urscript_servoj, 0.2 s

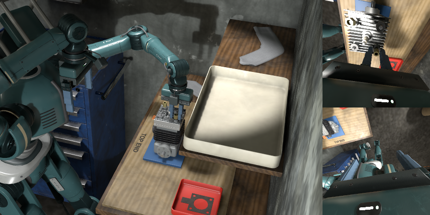R joints 164 32 -117 89 -31 110 -128, 311 -166 527, 0 0 -100, 0 -100 0, 110. L joints 104 44 -97 91 -80 92 -47, 503 224 219, 1 -1 -100, 100 -7 1, 22. Torso joints 422. Base. Camera 799 -1071 1240, -21 77 -60, 96 29 3
servoj([2.8611, 0.5595, -2.0447, 1.5508, -0.5357, 1.9214, -2.2279]) # right
rq_move(0) # right
servoj([1.8076, 0.7659, -1.6876, 1.5829, -1.3996, 1.6053, -0.8253]) # left
rq_move(204) # left
set_torso([0.422])
set_base([0.000, 0.000, 0.0000])

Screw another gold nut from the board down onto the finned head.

servoj([1.8080, 0.7639, -1.6881, 1.5801, -1.3979, 1.6085, -0.5914]) # left
rq_move(255) # left
set_base([0.000, 0.000, 0.0001])
